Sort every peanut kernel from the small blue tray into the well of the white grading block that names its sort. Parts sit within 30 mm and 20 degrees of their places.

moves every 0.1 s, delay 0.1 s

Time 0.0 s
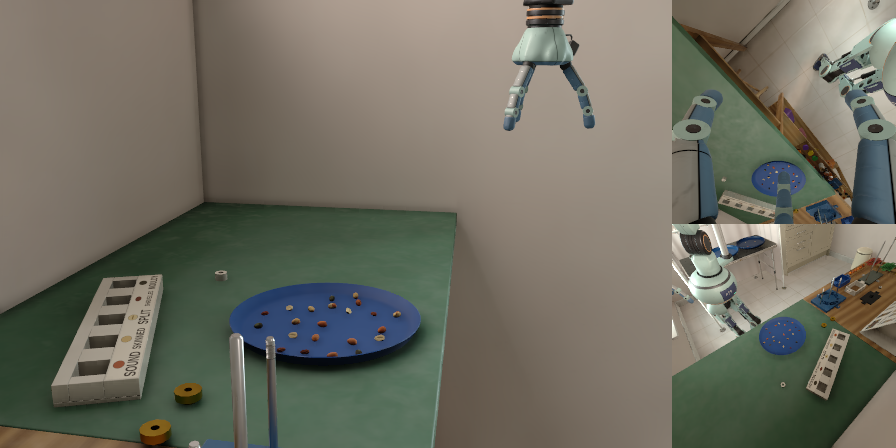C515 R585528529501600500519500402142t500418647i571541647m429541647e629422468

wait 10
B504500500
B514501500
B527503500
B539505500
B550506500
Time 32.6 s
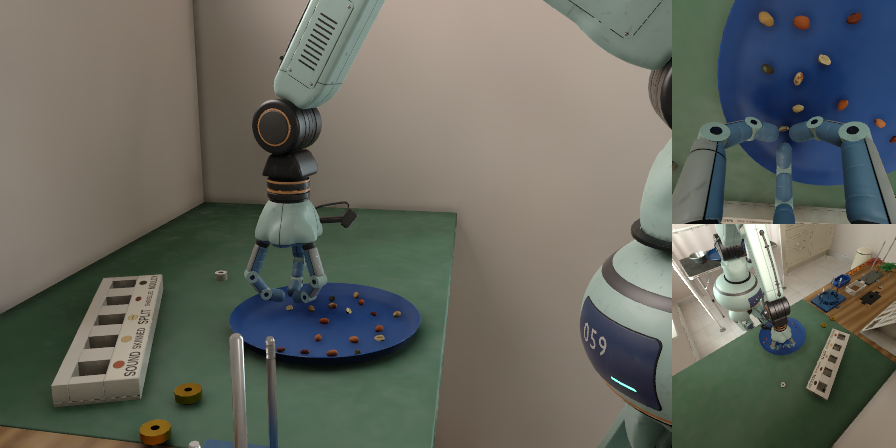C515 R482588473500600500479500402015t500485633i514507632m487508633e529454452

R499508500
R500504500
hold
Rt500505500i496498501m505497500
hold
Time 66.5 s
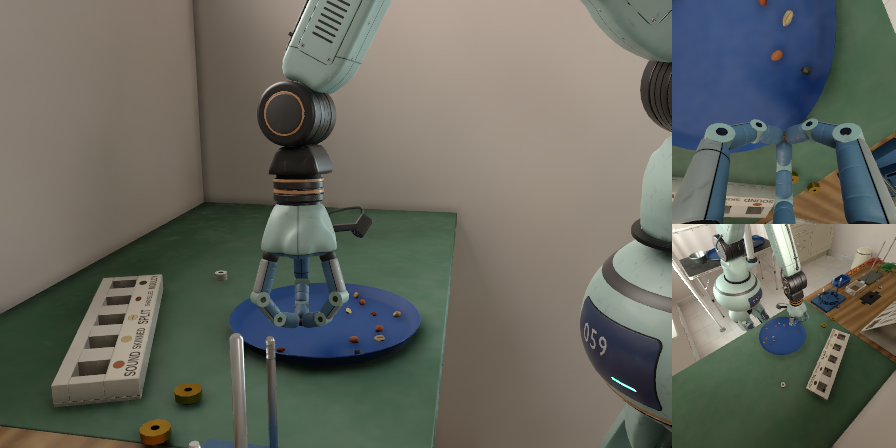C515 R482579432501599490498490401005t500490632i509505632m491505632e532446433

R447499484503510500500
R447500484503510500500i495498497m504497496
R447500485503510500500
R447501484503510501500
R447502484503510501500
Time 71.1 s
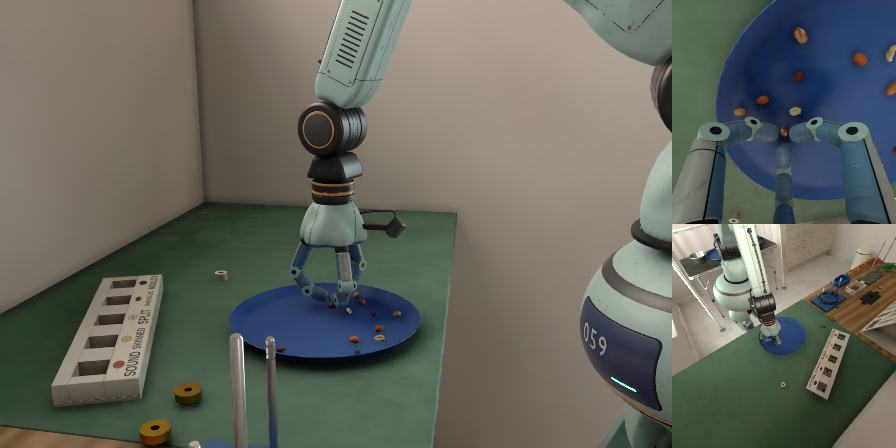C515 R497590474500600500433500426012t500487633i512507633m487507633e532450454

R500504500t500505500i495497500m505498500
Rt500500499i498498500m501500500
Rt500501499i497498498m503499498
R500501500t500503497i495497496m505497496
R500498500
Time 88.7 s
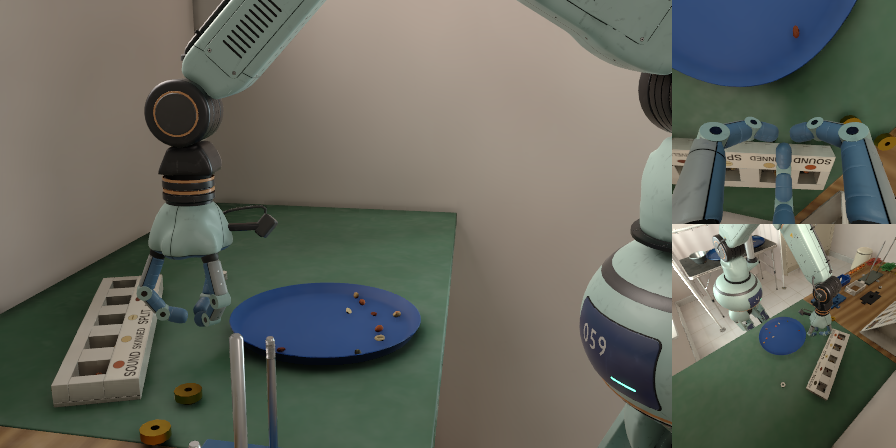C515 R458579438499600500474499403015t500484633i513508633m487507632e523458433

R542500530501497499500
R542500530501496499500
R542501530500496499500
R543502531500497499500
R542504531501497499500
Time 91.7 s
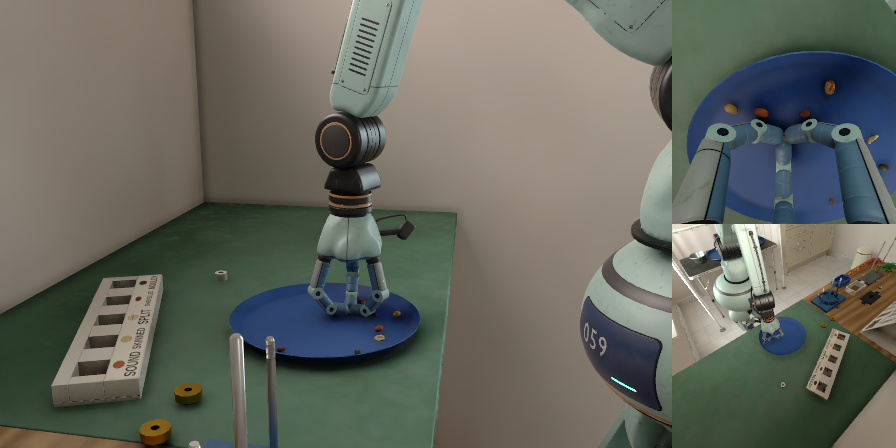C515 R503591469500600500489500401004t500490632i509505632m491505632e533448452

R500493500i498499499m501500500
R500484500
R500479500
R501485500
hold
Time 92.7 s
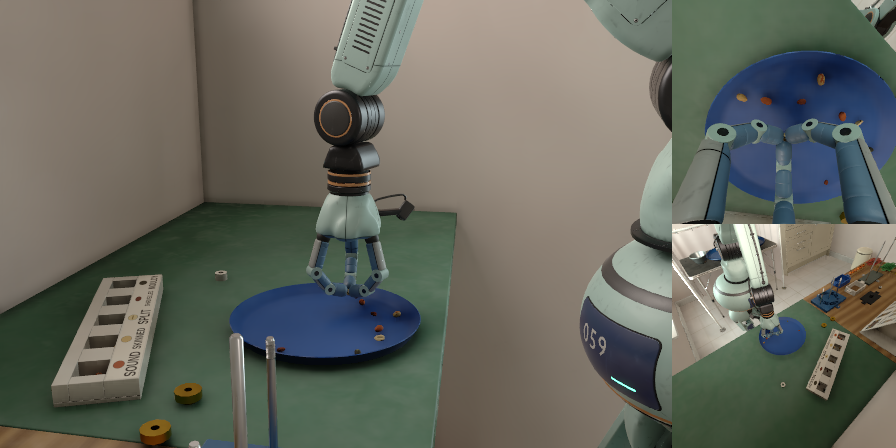C515 R502583469500600500488500401004t500491632i509505633m491505632e538443450

R452493489500504501500
R447496488500505502500
R447498488500505502500
R447499488500505502500
R446500488499504503500
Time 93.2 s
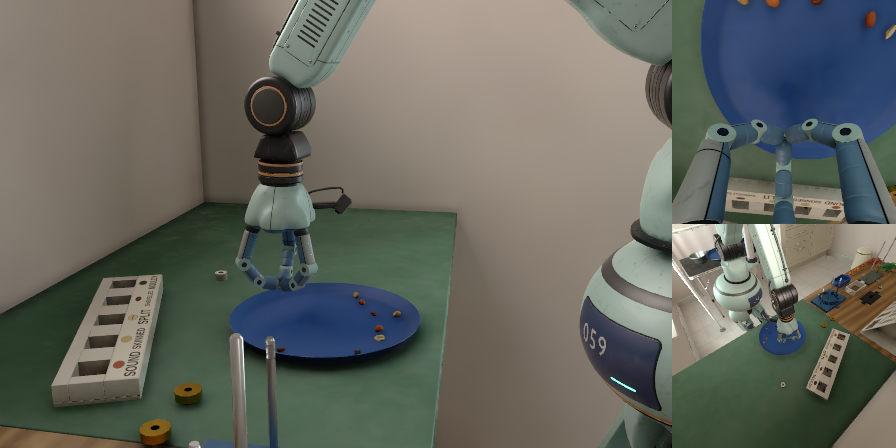C515 R473579463497600501480500402004t500491632i509505633m491505632e529452445

R447501488499504503500
R447501488500505502500
R446501488500505502500
R446502488500504503500
R449504488500504503500
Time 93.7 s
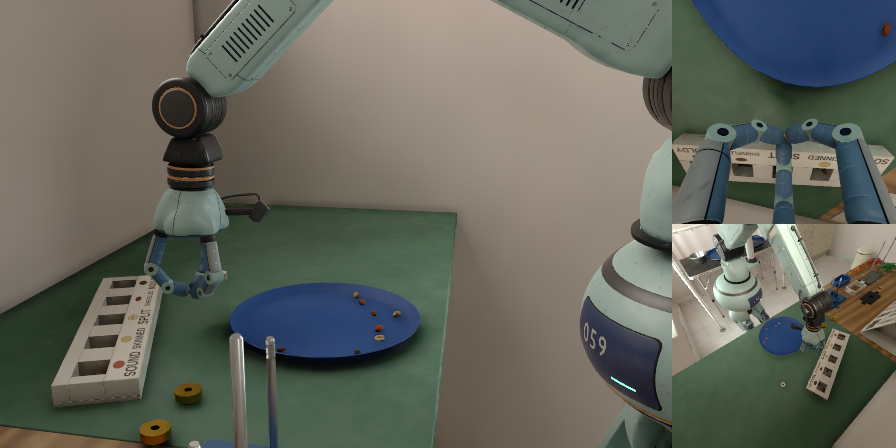C515 R447579457495600501472499404004t500491632i509505633m491505632e519466443

R451505489500504503500
R463507492500503502500
R475508494
R487506498
R496502500
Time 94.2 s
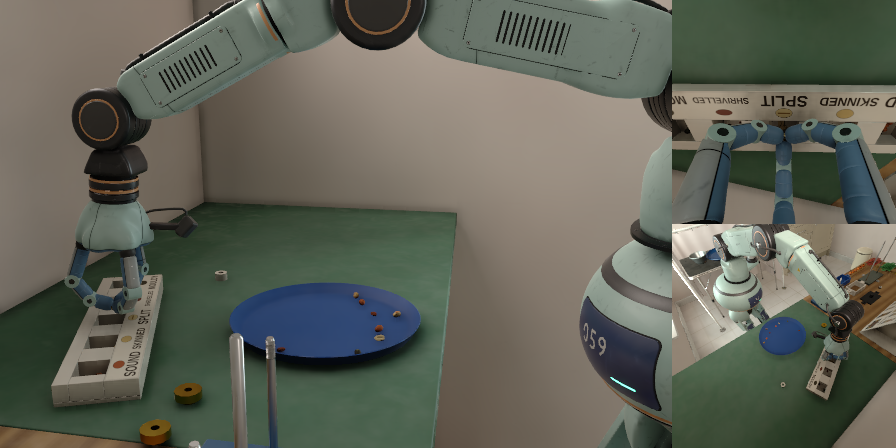C515 R424582452492600501466499406004t500491632i509505633m491505632e510490441

hold
hold
R500503500
R500506500
R500504500i499500500m501500500
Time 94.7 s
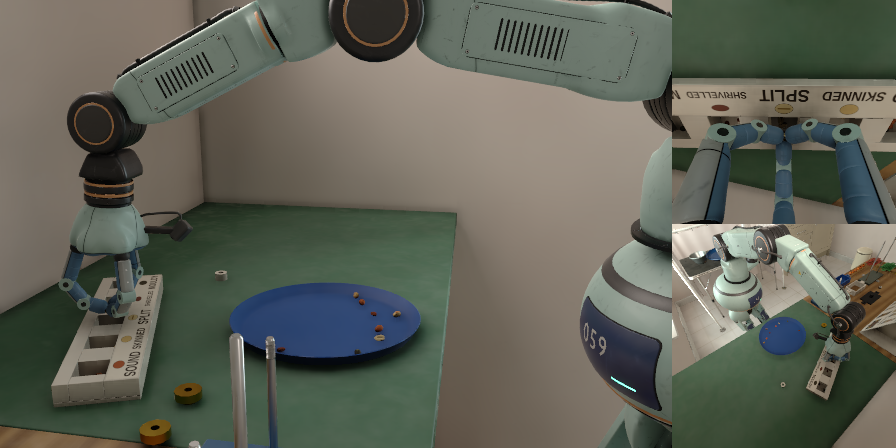C515 R424583452492600501467499406004t500491632i509505633m491505632e510490441

R500500500t500499500i501501500m499501500
R500496500t500496500i503502500m497502500
R502494501t500494500i505503500m495503500
R513492504500504500500i504502500m496502500
R527490508500509499500i502501500
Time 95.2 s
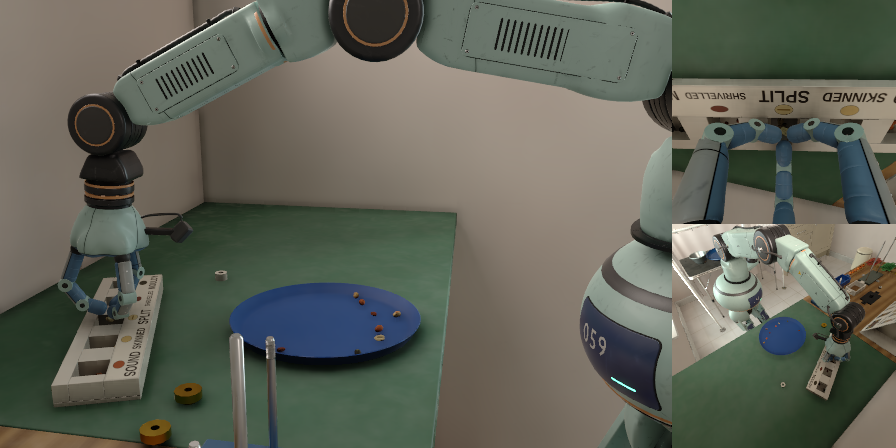C515 R424583453492600501467499406010t500487632i512507633m489506632e510489441

R539491512500513499500
R546494514500516498500
R548497514500517498500
R549499515500517498500
R549499514501517497500
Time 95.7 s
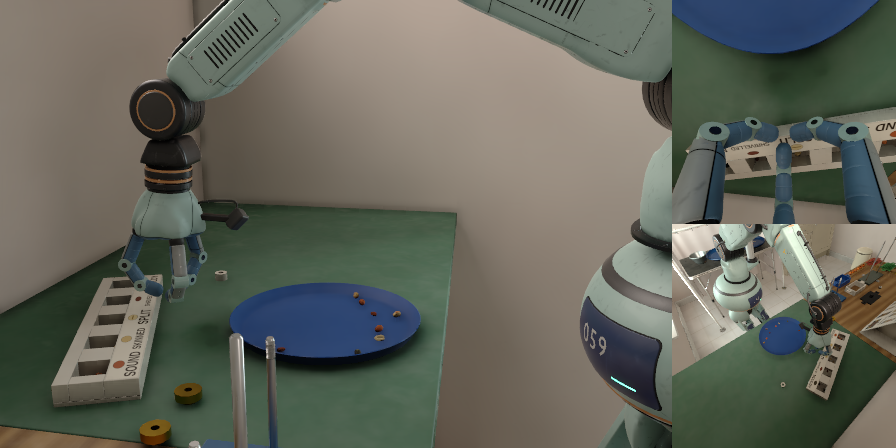C515 R447579459493600503442499419015t500485632i514508633m487508633e521463443

R549499514501517497500
R549500514500517497500
R549500515500517498500
R549500515500517498500
R548501514500516497500
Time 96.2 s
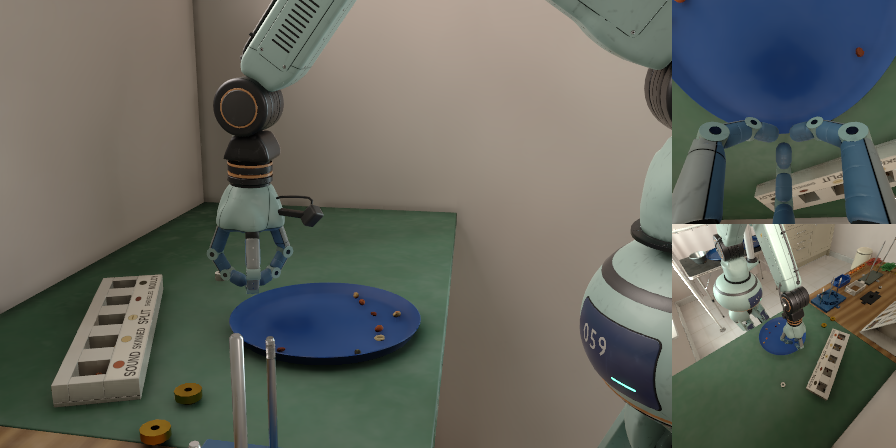C515 R474579467497600505419501441015t500485632i514508633m486508633e531449447

R548503515501516497500
R548504515501517498500
R546507514500517498500
R542510513500516498500
R530512509501510498500
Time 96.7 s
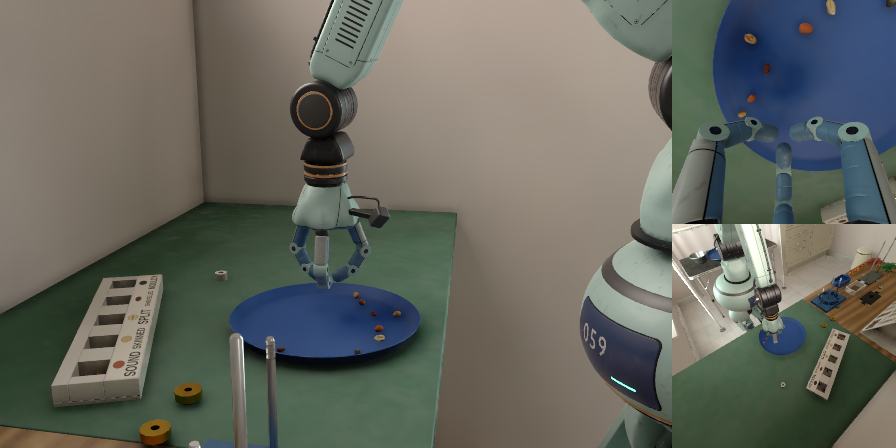C515 R498581474502600506406504466015t500485632i514508633m486508633e537444450

R518511505
R508508502500500499500
hold
hold
hold
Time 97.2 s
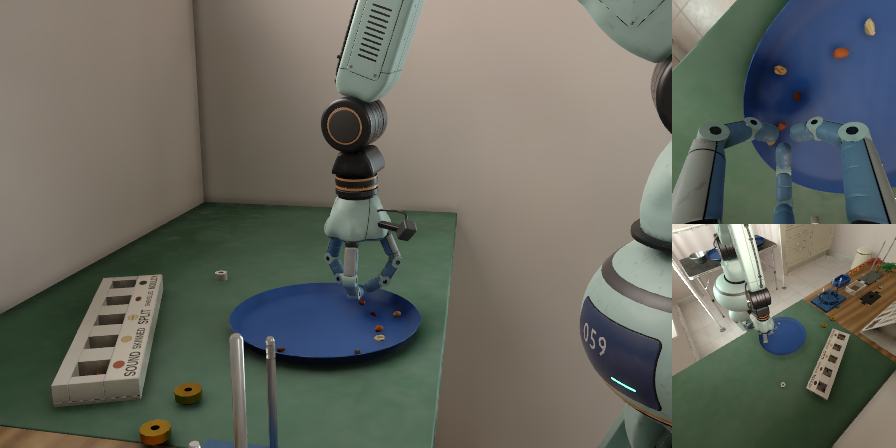C515 R507586477504600506403505475015t500485632i514508633m486508633e537445453

R501508500
R501515500500501500500t500505500i495497500m504498500
R501514501
R501509501m504498500
R500504500t500504501i495497500m504498500
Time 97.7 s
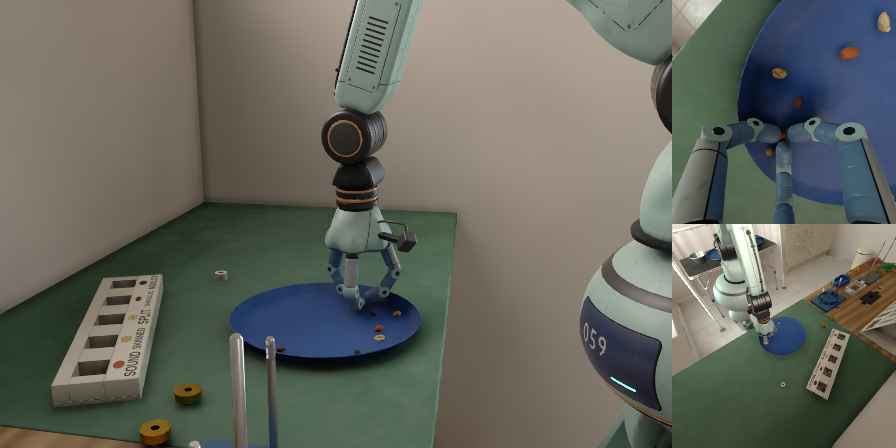C515 R508590477504600506403506475009t500488632i511506633m489506633e534448454

Rt500499501m501500500
Rt500500499i498499498m502499498
Rt500502497i496498496m505497496
R500499500
R500493500
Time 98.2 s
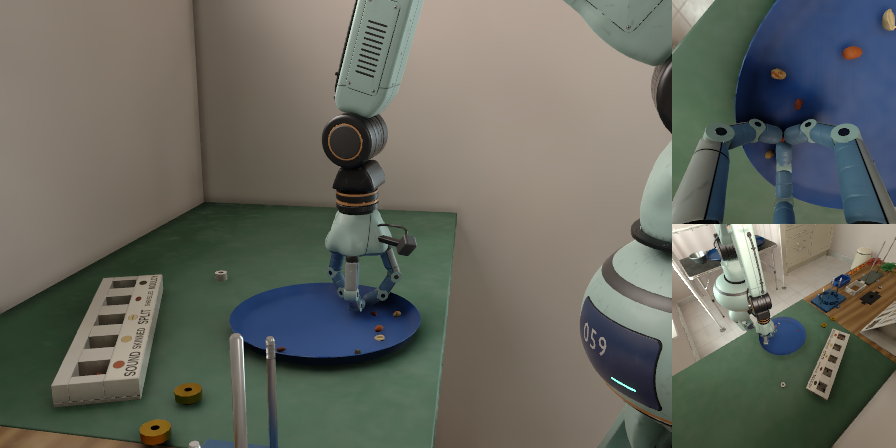C515 R508591477504600506403505475005t500489632i508505632m491506632e534448455

R500484499i498498498m504497497
R500479499i499499499m503498498
R500485499
hold
R499500500m503497498
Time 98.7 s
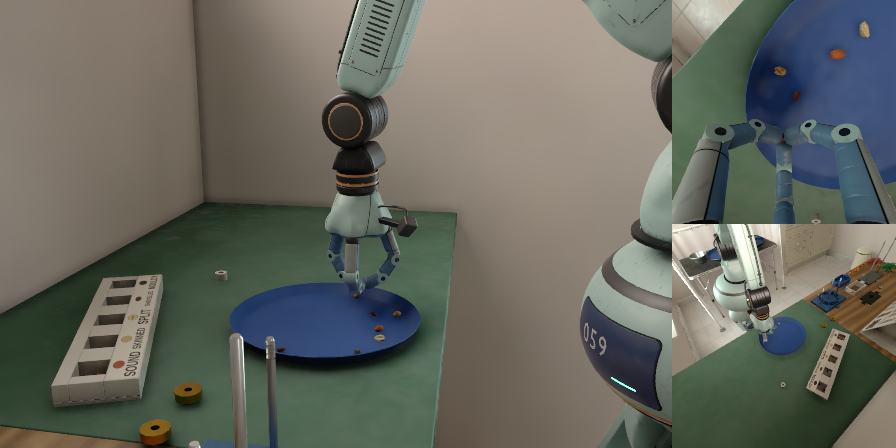C515 R508584476504600506403505475005t500489632i508505631m491506632e538443453

hold
R499499499
R492495494500496500500
R483491487499492500500i498498499m503497497
R473490479499489500500t500503498
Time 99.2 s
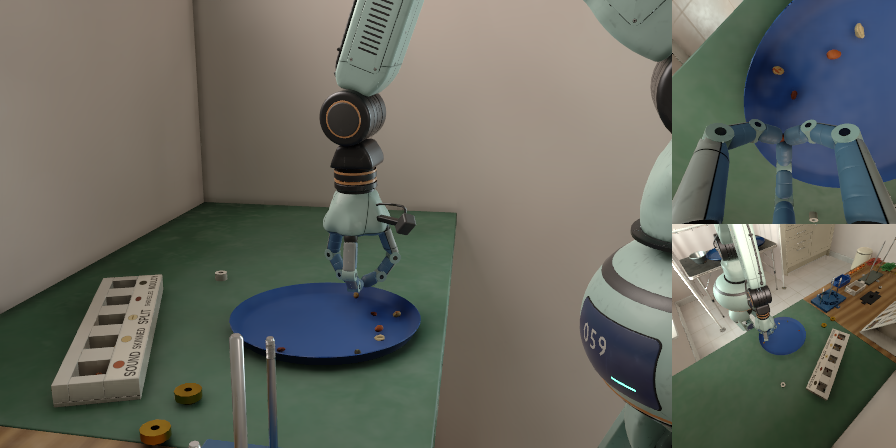C515 R506583475504600506404505473005t500489632i508505631m491505632e538443452

R465492473499486500500m503496497
R460496470499485500500
R459498469499485501500
R459499468498485501500t500504498m504496497
R459499469498485501500m504496496
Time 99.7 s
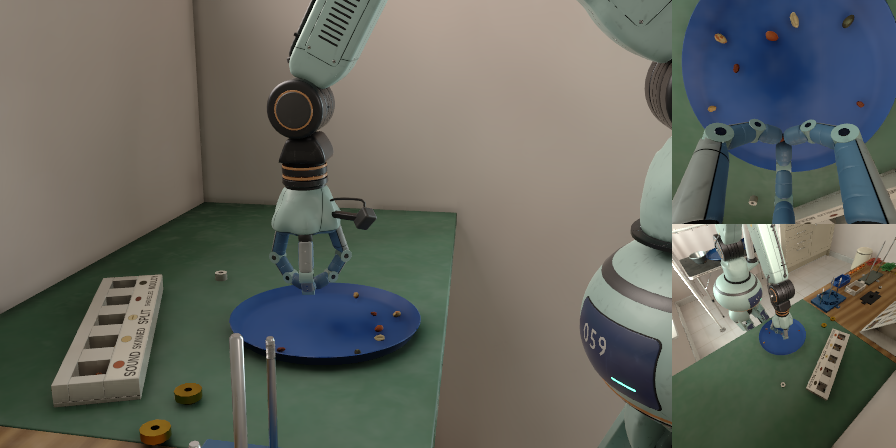C515 R485579460502600505415505447005t500489632i508504632m491505632e532447442

R460500469498485500500t500504497
R459500468499485501500
R460500469499485501500
R460500469498485501500
R459500469498485501500
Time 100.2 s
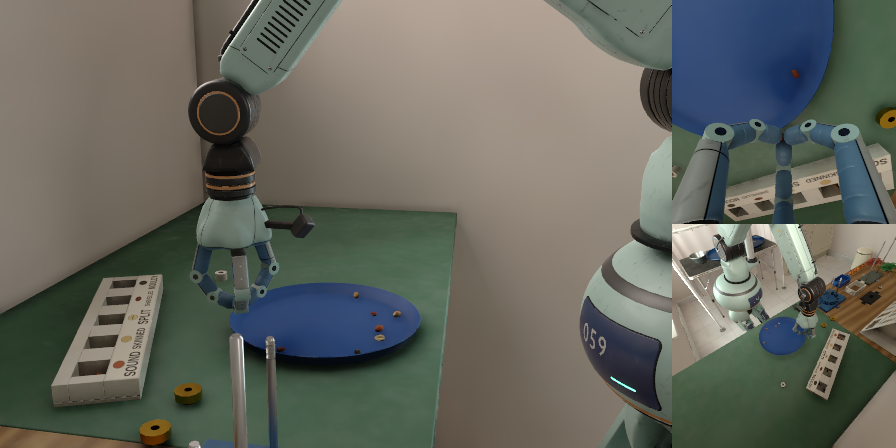C515 R465579444502600504431504428005t500489632i508504632m491505632e525455435

R460501470499485501500
R460502469499485501500
R460503469498485501500
R461504471498485501500
R464506473499486501500
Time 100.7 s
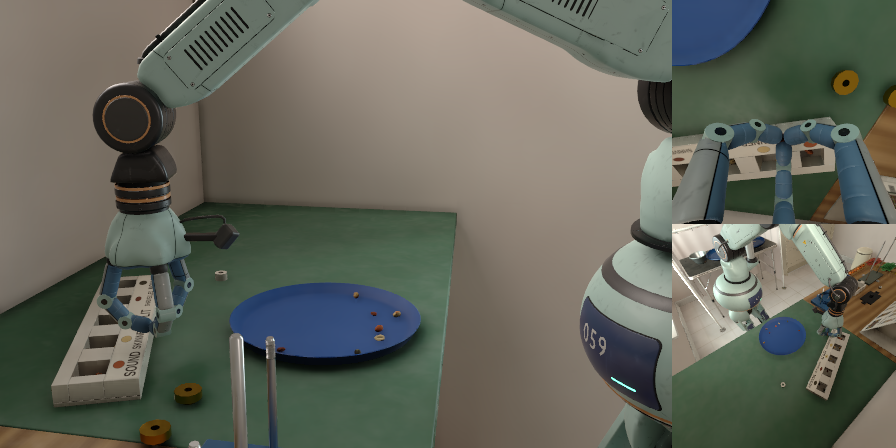C515 R443579428501600501454501411005t500489632i508504632m491505632e516471428

R473507479499492501500
R483507486499497501500
R491504494
Ri499498499
R499500500
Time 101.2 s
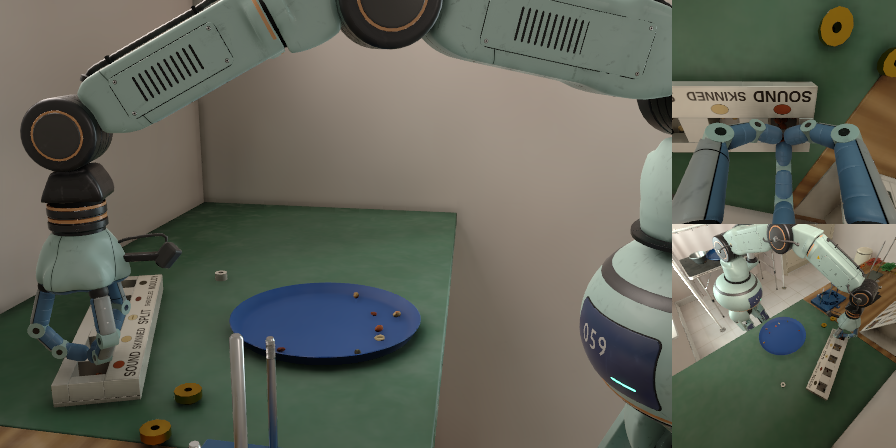C515 R430583418500600500467500406005t500489632i508504632m491505632e511487424

hold
R500501500
R500503500
R500505500t500503498i500498500m503496497
Rt500501499i500499500m501499499
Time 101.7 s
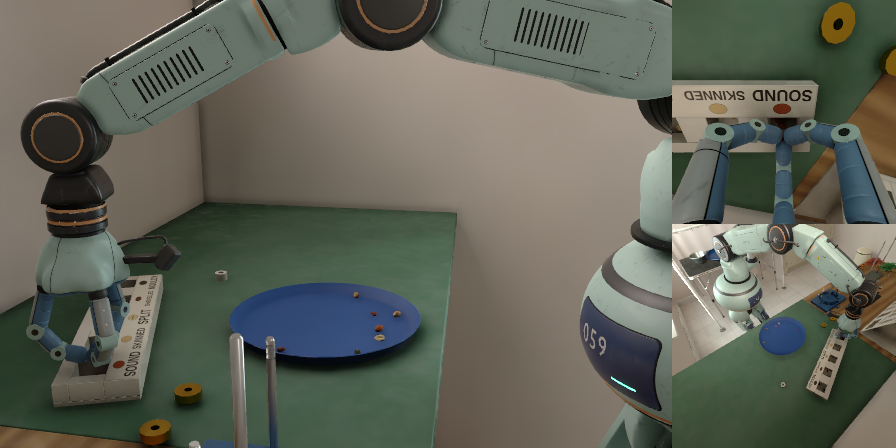C515 R430584418500600500467500406005t500489632i508504632m491505632e510488424

R500500500t500499500i501501500m499501500
R500497500t500497500i503502500m497502500
R502494501t500496500i504503500m496502500
R513491506i504503500
R527490512
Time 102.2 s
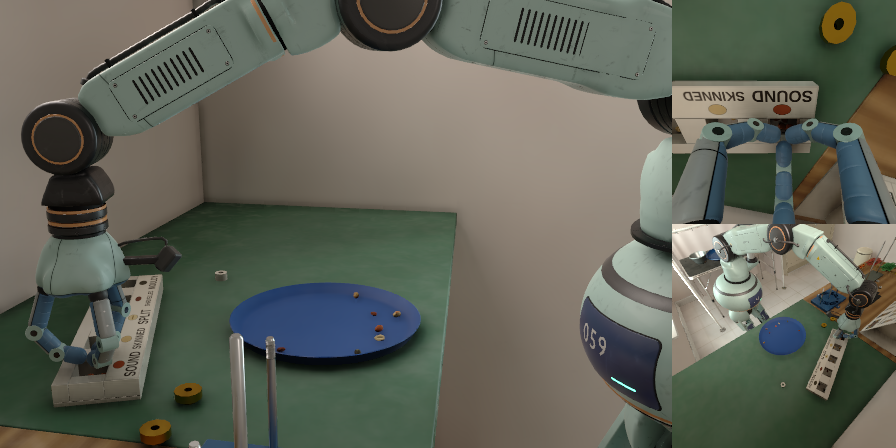C515 R431582418500600500467500406012t500486632i511506632m488507632e512483424

R538491517m499501500
R545494520i501501500
R548497521i501500501
R549499522
R549499522t500500501
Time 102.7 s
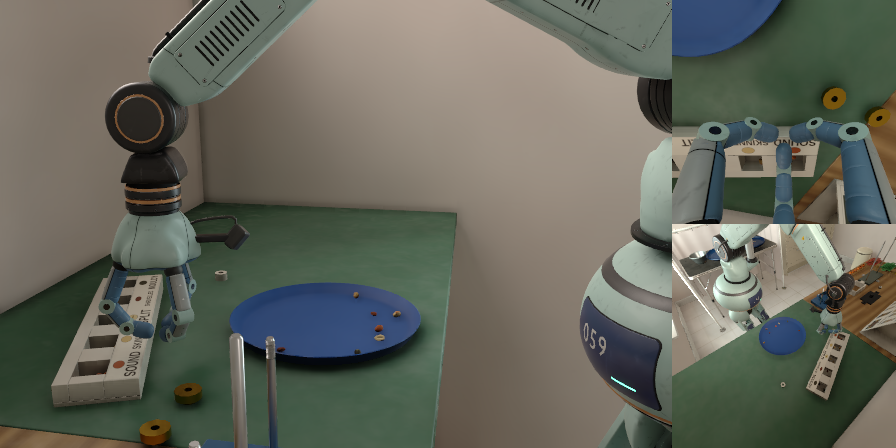C515 R451579427499600500467499406015t500485632i513508632m486508632e520463428

R548499521
R548500521
R548500521
R549500521501500499500
R548501521
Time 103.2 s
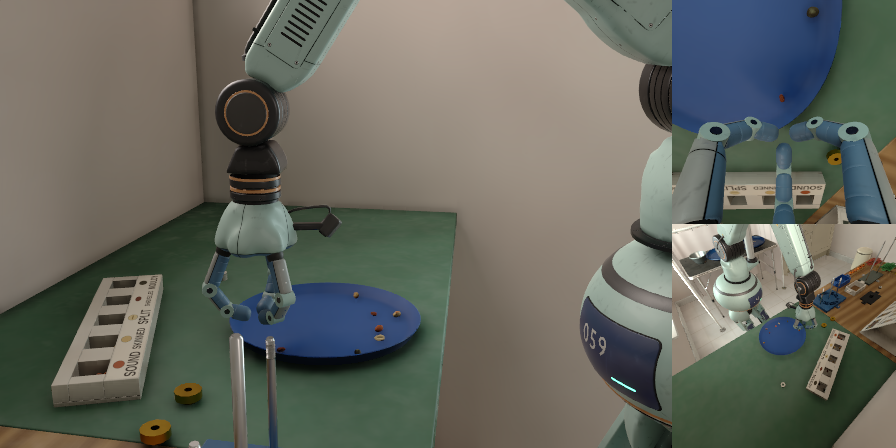C515 R477579438499600499467499406016t500485633i514508633m486508632e531448433

R548502521
R547504521
R546507521
R543510519
R531512513
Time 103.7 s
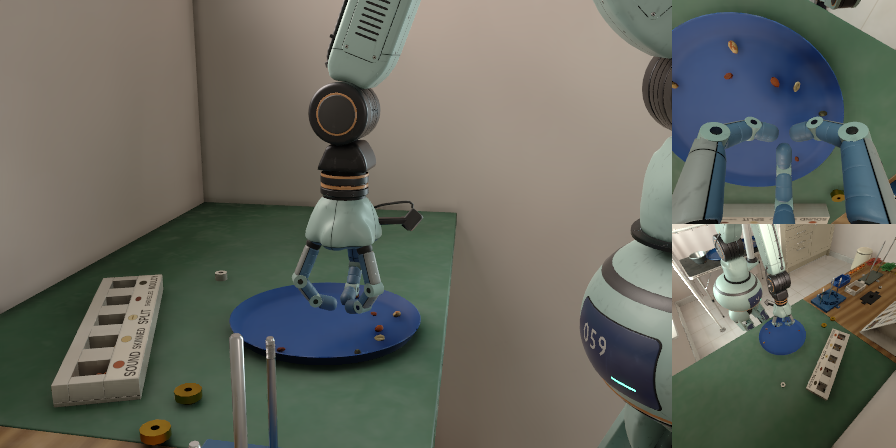C515 R503581449499600500467499406016t500485633i514508633m486508632e540440439

R519512508501499499500
R509508504
hold
hold
hold
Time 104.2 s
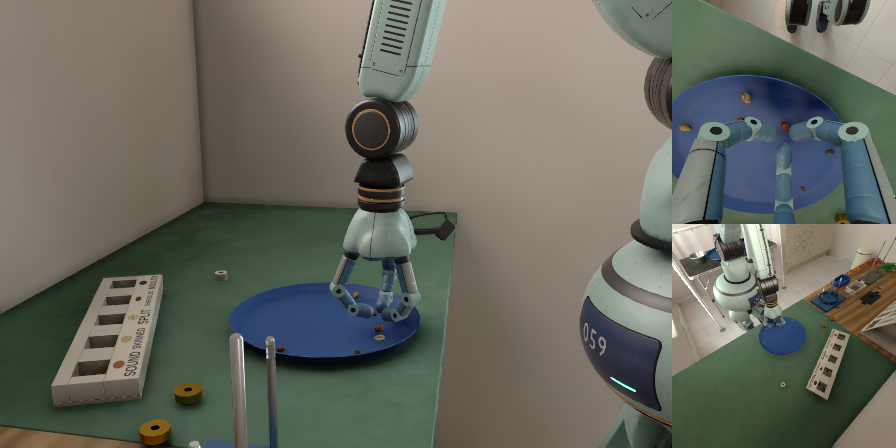C515 R513585453500600500468500405016t500485633i514508633m486508632e539440442

R500509499500501500500
R500516499t500505500i495498500m504498500
R500514500500501500500
R500508500t500505500i495497500m504498500
R500504500t500505500i495497500m504498500
